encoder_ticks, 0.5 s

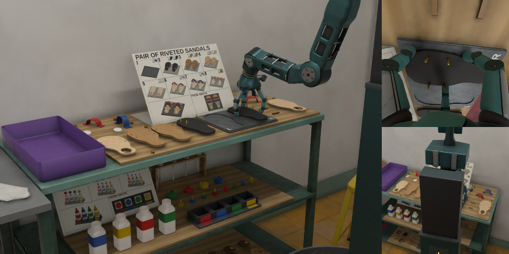R joints -3 12 91 -23 -69 -143, 505 -17 38, 0 0 -100, -85 53 0, 109, tips 0 -74 152, 42 24 152, -58 33 152. Torso joints 721. Base. Camera -789 1490 636, 70 -64 -32, -68 -73 -1
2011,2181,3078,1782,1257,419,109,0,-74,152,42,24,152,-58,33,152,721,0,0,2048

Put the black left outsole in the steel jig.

2011,2181,3078,1782,1257,418,121,0,-77,153,47,27,152,-64,37,152,721,0,0,2048
